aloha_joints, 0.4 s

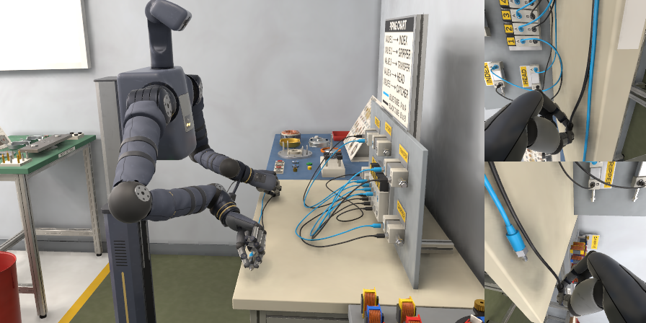R joints 6 62 -58 132 -24 -100 49, 354 -381 45, 5 -77 -64, 100 0 7, 0, tips 12 37 124, 16 59 126, 7 45 65, -10 42 58, -21 41 53. L joints -3 36 -52 126 -44 -88 24, 381 238 19, 28 72 -64, -95 31 -7, 0, tips 13 -37 124, 16 -59 126, 6 -44 69, -10 -40 61, -21 -39 55. Torso joints 769. Base. Camera 472 -1475 604, -12 96 -26, 99 11 -3
[-0.058, 0.623, -0.905, 2.202, -0.760, -1.539, 0.417, 0.00, 0.013, -0.037, 0.124, 0.016, -0.059, 0.126, 0.006, -0.044, 0.069, -0.010, -0.040, 0.061, -0.021, -0.039, 0.055, 0.111, 1.081, -1.009, 2.299, -0.413, -1.750, 0.858, 0.00, 0.012, 0.037, 0.124, 0.016, 0.059, 0.126, 0.007, 0.045, 0.065, -0.010, 0.042, 0.058, -0.021, 0.041, 0.053, 0.769, 0.000, 0.000, 0.000]

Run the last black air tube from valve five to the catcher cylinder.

[-0.047, 0.608, -0.897, 2.273, -0.749, -1.595, 0.346, 0.00, 0.014, -0.043, 0.122, 0.017, -0.050, 0.123, 0.007, -0.044, 0.065, -0.010, -0.040, 0.058, -0.021, -0.040, 0.053, 0.112, 1.079, -1.009, 2.298, -0.413, -1.750, 0.858, 0.00, 0.014, 0.045, 0.122, 0.017, 0.050, 0.123, 0.007, 0.045, 0.065, -0.010, 0.043, 0.057, -0.021, 0.041, 0.053, 0.770, 0.000, 0.000, 0.000]
